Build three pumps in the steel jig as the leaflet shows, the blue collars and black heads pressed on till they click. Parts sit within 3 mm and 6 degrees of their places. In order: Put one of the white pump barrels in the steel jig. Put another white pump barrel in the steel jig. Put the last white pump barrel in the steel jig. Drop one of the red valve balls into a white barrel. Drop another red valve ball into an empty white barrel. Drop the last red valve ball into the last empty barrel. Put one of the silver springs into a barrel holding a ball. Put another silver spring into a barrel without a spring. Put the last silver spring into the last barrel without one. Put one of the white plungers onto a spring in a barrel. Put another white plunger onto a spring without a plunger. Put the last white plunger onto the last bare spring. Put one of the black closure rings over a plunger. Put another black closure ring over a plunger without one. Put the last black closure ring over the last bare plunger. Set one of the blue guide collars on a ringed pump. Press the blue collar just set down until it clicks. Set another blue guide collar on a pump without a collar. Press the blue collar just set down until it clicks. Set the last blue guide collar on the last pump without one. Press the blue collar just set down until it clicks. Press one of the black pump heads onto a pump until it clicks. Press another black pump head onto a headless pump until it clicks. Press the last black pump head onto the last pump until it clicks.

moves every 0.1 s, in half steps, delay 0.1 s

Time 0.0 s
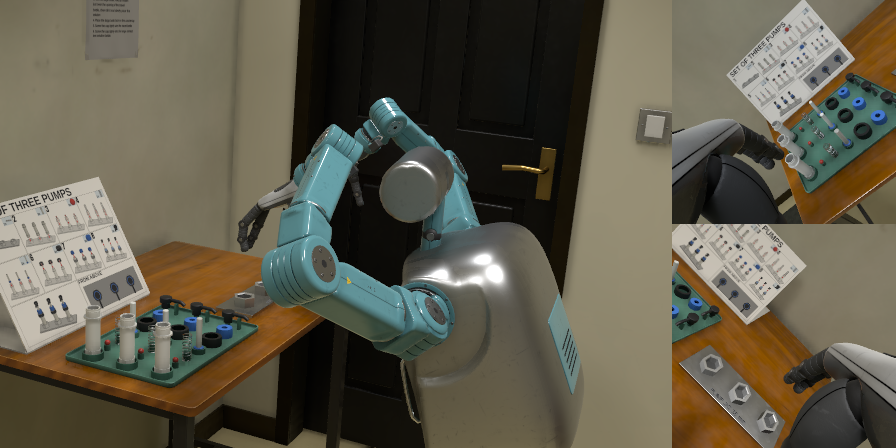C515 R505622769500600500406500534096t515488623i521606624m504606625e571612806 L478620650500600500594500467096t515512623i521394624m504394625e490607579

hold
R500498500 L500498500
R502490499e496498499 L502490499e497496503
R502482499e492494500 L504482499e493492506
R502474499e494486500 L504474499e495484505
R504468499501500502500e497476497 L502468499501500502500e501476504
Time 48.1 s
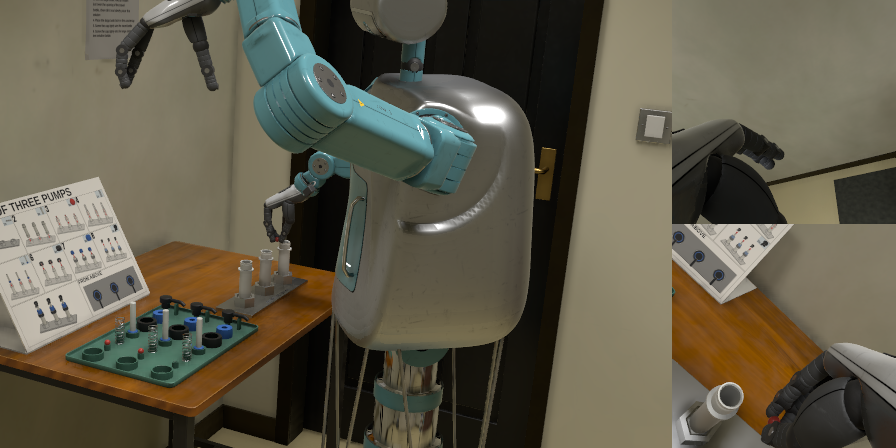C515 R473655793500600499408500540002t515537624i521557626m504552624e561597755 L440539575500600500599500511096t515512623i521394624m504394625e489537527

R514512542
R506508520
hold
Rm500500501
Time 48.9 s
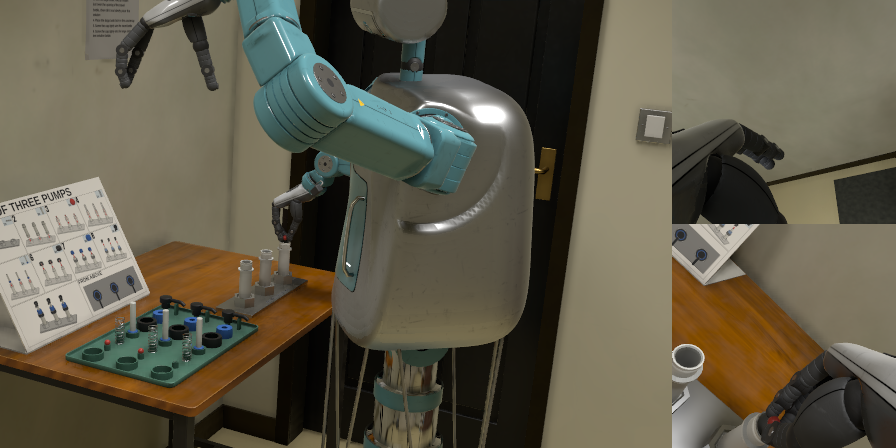C515 R477657803500600500408500540002t515537624i521557626m504552625e559597757 L440539575500600500599500511096t515512623i521394624m504394625e489537527

Rt501503499i500497499
Rt500499500i500501500m500501500
Rt500499500i500501500m500502500
Rt500498500i500502500m500503500
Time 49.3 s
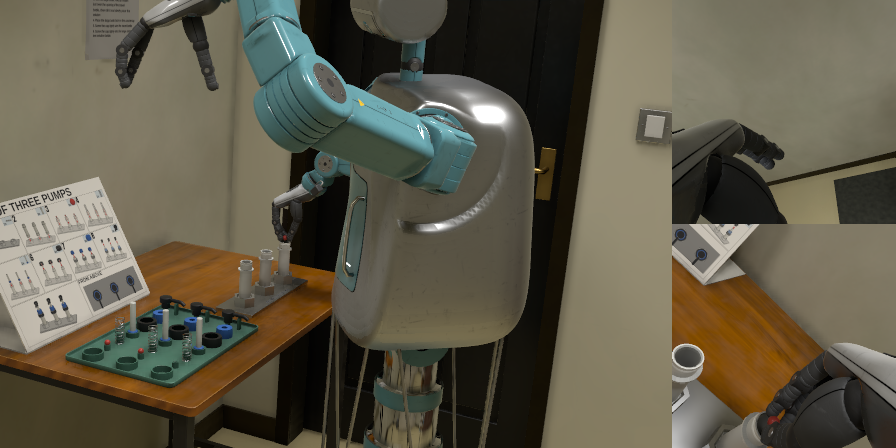C515 R477657803500600500408500540004t515536625i522558627m504552625e559597757 L440539575500600500599500511096t515512623i521394624m504394625e489537527

Rt500498500i500502500m500503500
Rt500495499i500506499m500507500
Rt500496500i499504499m500508500
Rt500498500i499502499
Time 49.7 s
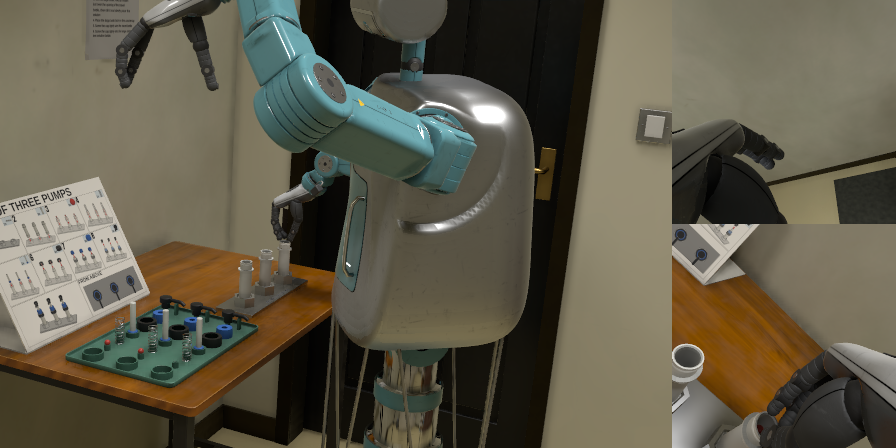C515 R477657803500600500408500540009t515534625i522560627m504555625e559597757 L440539575500600500599500511096t515512623i521394624m504394625e489537527

hold
R498498498i500499500
R494488489
R489476475t500498500i500501500m500502501
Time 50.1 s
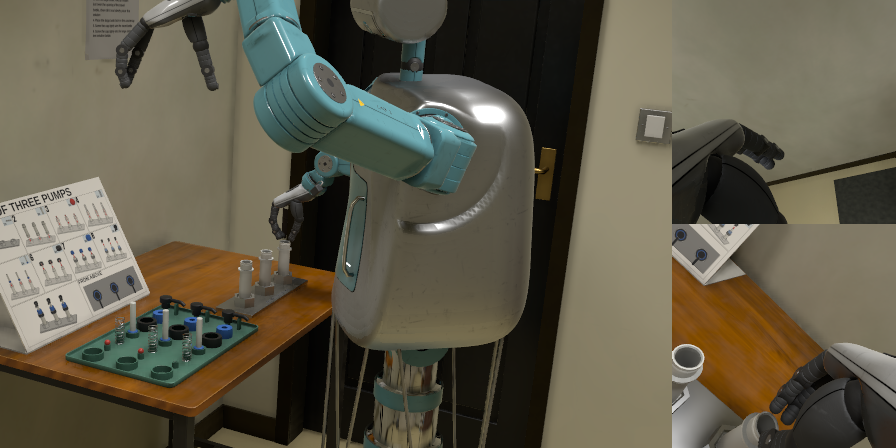C515 R477657803500600500408500540017t515531624i521563625m504562625e559597757 L440539575500600500599500511096t515512623i521394624m504394625e489537527

R475476448
R460484421m500502500
R451494405
R451500399
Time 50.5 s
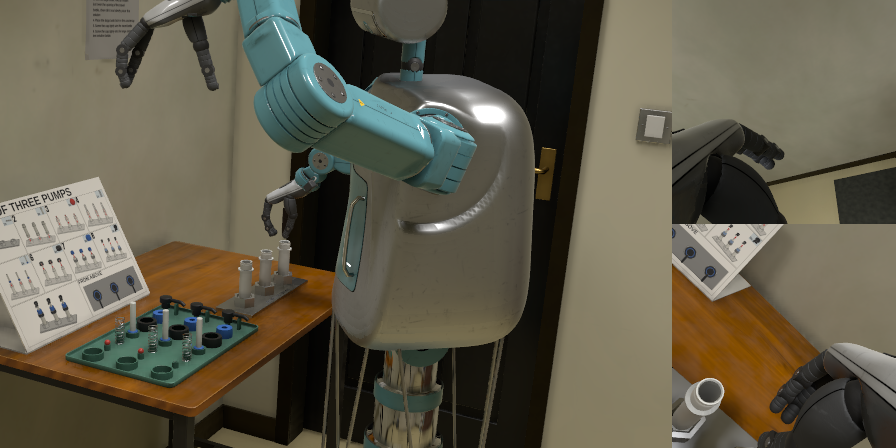C515 R473653795500600500408500540019t515529624i521564626m504564626e560597755 L441539575500600500599500511096t515512623i521394624m504394625e489537527

R449504396
R449506396
R449508398
R449508398
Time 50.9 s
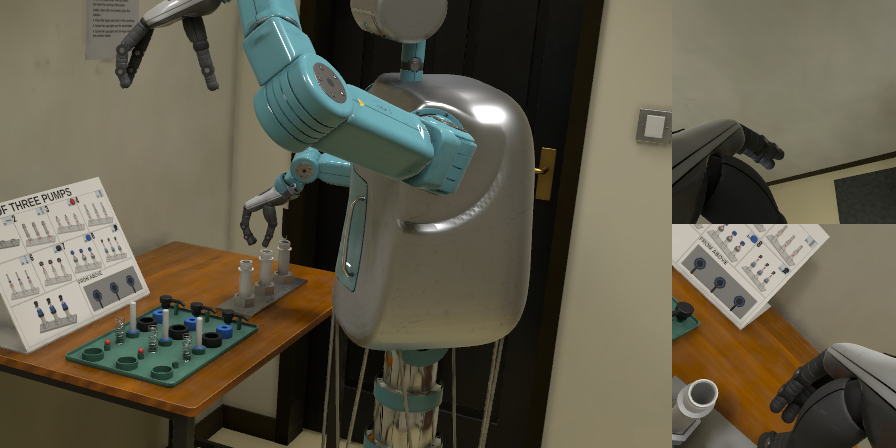C515 R460653771500600501408500540020t515529624i521564626m504564625e555605752 L441539575500600500599500511096t515512623i521394624m504394625e488537527

R449508398
R451508397
R449508396
R449506398
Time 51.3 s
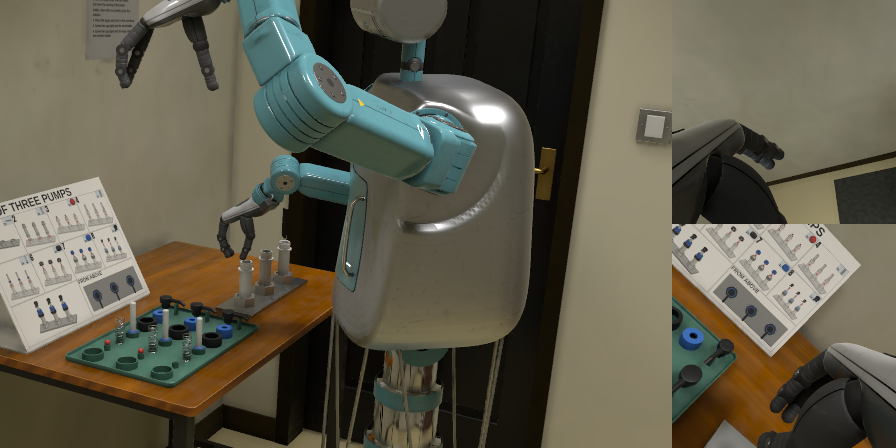C515 R451655752500600501408500540020t515529624i521564626m504564625e544615748 L440539575500600500599500511096t515512623i521394624m504394625e488537527

R449506398
R451508399
R451508399
R449508396
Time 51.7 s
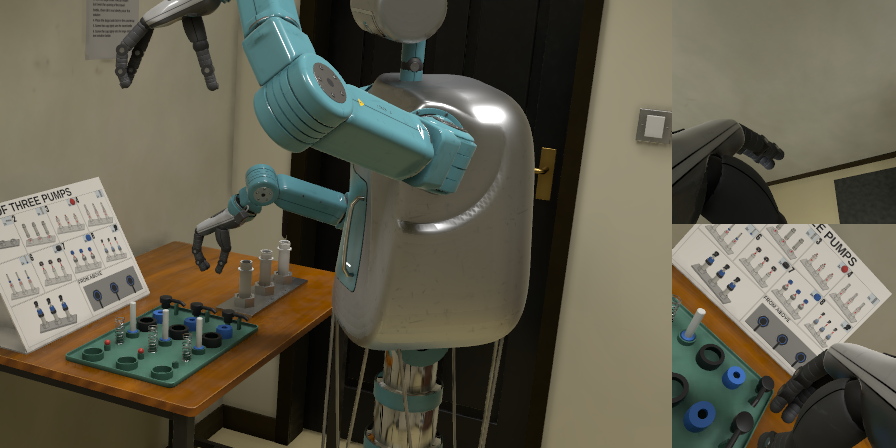C515 R438657727500600501408500540020t515529624i521564626m504564625e529624740 L440539575500600500599500511096t515512623i521394624m504394625e488537527

R449508396
R449508398
R449510398
R451512399
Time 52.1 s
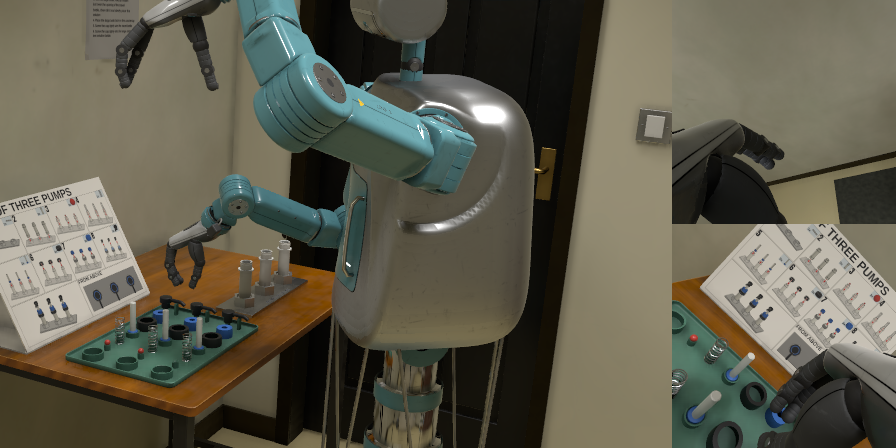C515 R429658707500600501408500540020t515529624i521564626m504564625e513631725 L440539575500600500599500511096t515512623i521394624m504394625e488537527

R452524401e444502434
R455540406e444492454
R464560424e451488478
R474572448e466490487
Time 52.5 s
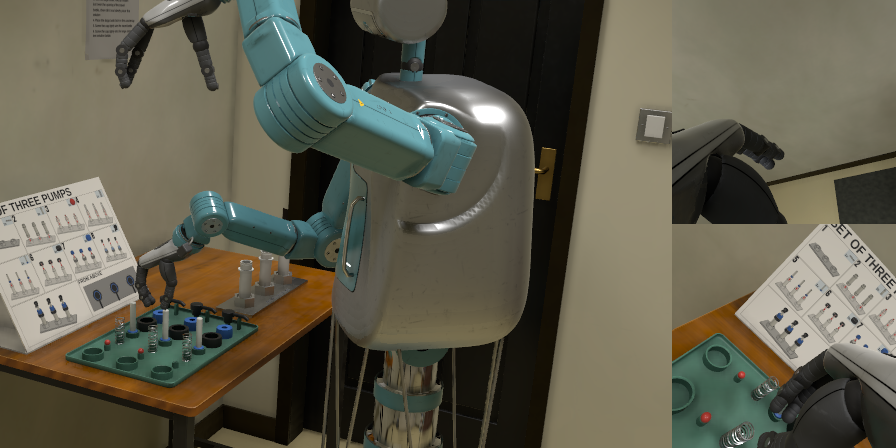C515 R417664683500600501408500540020t515529624i521564626m504564625e500631711 L440539575500600500599500511096t515512623i521394624m504394625e489537527

R485566473e485496491
R494548489e493496503
R500526498e495496513
Re495496513
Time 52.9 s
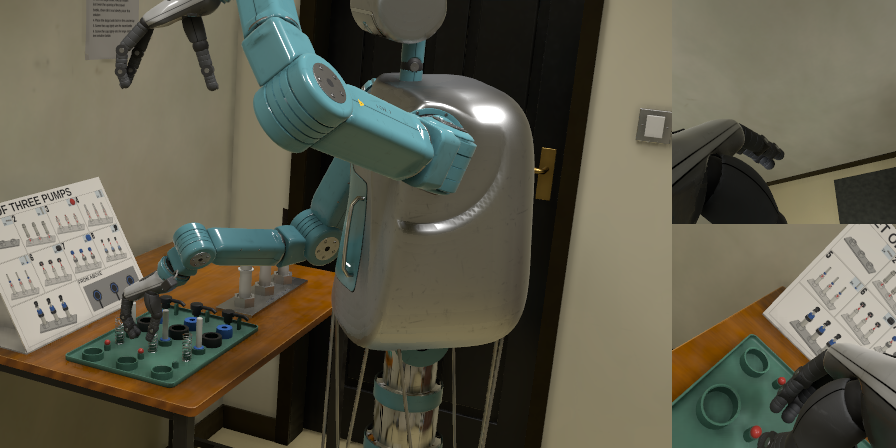C515 R413677676500600501408500540020t515529624i521564626m504564625e495630709 L440539575500600500599500511096t515512623i521394624m504394625e488537527

R500502502498500500500
hold
hold
R502500500
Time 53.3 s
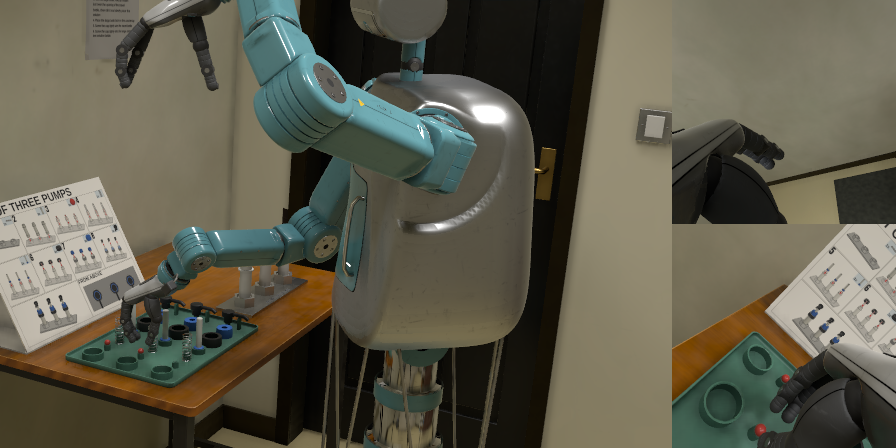C515 R413678676500600500408500540020t515529624i521564626m504564625e494629711 L440539575500600500599500511096t515512623i521394624m504394625e489537527

R502502500
R500512500
R500522500
R502524498
R502522498
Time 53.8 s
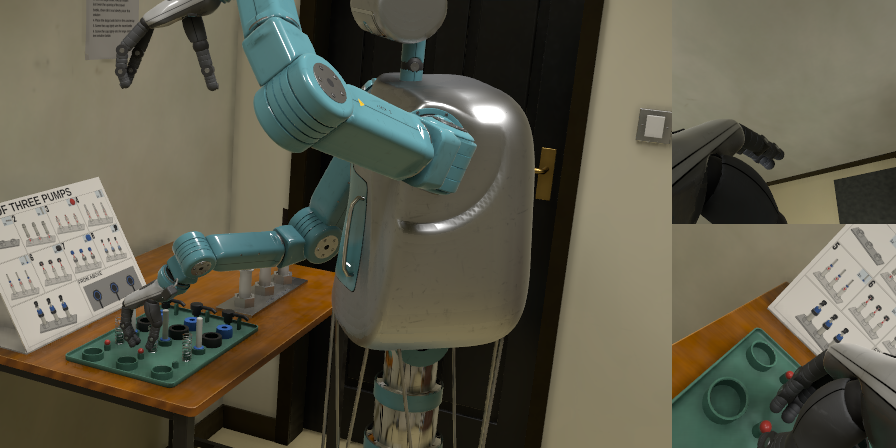C515 R413681676500600500408500540020t515529624i521564626m504564625e495629710 L440539575500600500599500511096t515512623i521394624m504394625e489537527

R500514500
hold
R500500500
Rt500503500i500497500m500498500
Rt500506500i500495500m500496500
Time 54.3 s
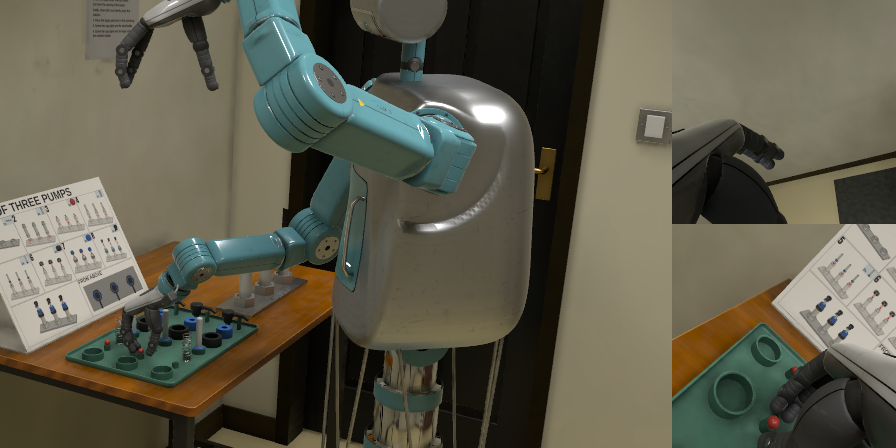C515 R413683676500600500408500540020t515529624i521564626m504564625e495629710 L440539575500600500599500511096t515512623i521394624m504394625e489537527

Ri500494500m500496500
Rt500505500i500494500m500495500
Rt500505500i500494500m500495500
Rt500505500i500499499m500495500
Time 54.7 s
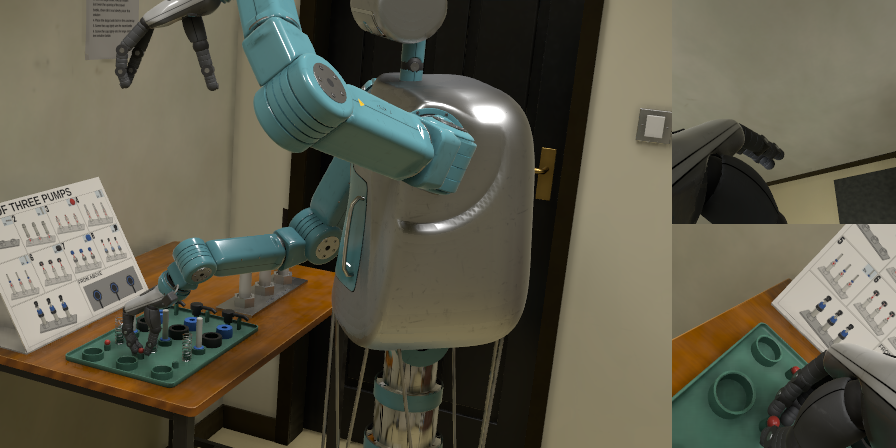C515 R413683676500600500408500540010t515534625i521559626m504560625e495629710 L440539575500600500599500511096t515512623i521394624m504394625e489537527

Rt500499500m500495500
Rm500495500
Rm500495500
Rt501507498i500497499m500500499
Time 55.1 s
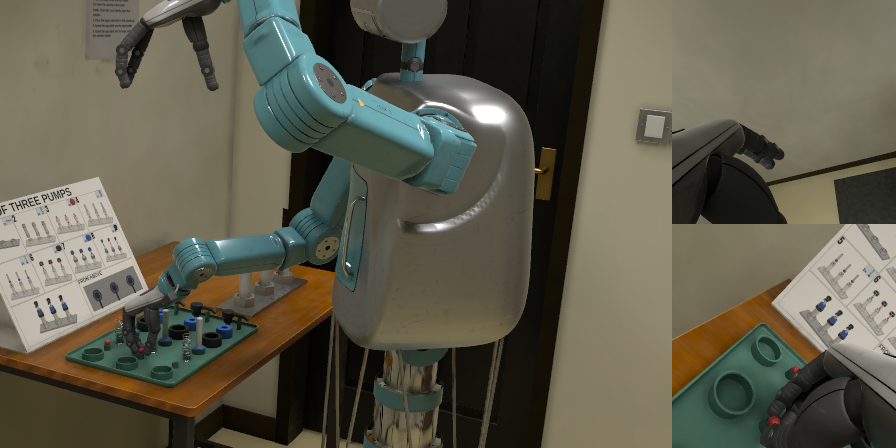C515 R413683676500600500408500540007t515534625i521559625m504554625e495629710 L440539575500600500599500511096t515512623i521394624m504394625e489537527

Rt501510498i500496499
hold
R500498500i500495499
R500482500i499493498m500499500
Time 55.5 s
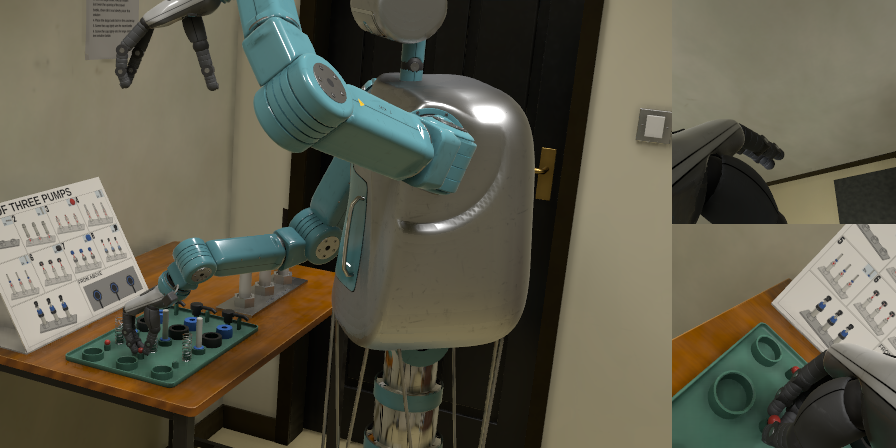C515 R413683676500600500408500540004t515538624i521559626m504554624e495629710 L440539575500600500599500511096t515512623i521394624m504394625e489537527

R500462500
R502436502i499492497
R506418511e491494523
R521430541t502508497m500499499
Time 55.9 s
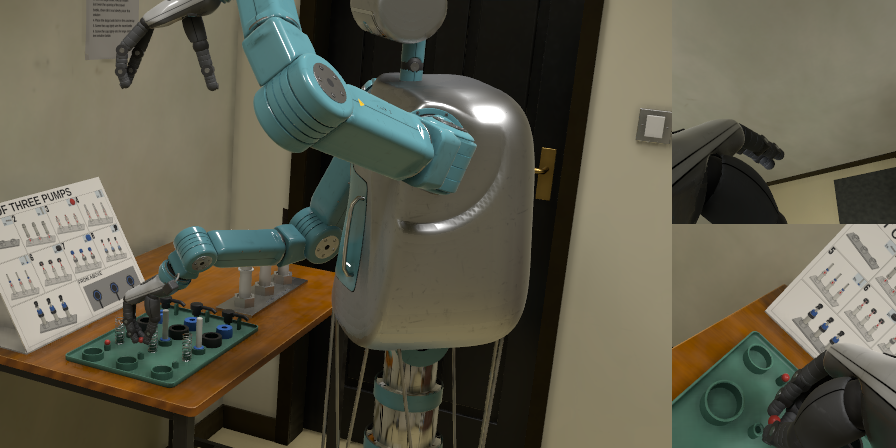C515 R413675676500600500408500540003t514538625i521559626m504553625e495629711 L440539575500600500599500511096t515512623i521394624m504394625e489537527

R535454572t502509497
R545474590t502510496i500492497m500499499
R549482595t502510497
R550488597i499491497
